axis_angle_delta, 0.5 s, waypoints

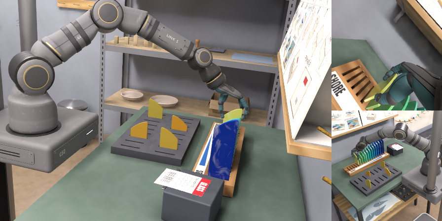R 592 306 111, 10 0 -99, 98 15 10, 42, tips 13 11 104, 18 58 104, 3 74 106. Base. Camera 652 -805 498, -23 91 -34, 96 27 8

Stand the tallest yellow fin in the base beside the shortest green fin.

position: 0.0 0.1 -0.7; rotation: 0.45 -0.89 -0.11 0.1; gripper: 2.7; thumb: -0.1 1.5 -0.2; index: 0.0 0.1 0.0; middle: 0.1 -1.5 -0.2
base: 0.0 0.0 0.0
